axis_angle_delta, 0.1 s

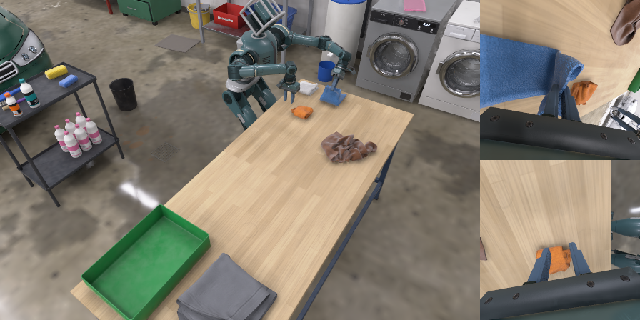R 432 -279 149, 1 0 -100, -100 -1 -1, 34. L 564 40 96, 2 -61 -79, 0 -79 61, 7. Base. Camera 1280 -1814 1350, -45 56 -69, 80 60 -4

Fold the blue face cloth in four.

right position: 0.0 0.0 0.0
left position: 0.0 1.9 -0.7; rotation: -1.00 0.08 -0.01 3.7; gripper: 0.7
base: 0.0 0.0 0.0
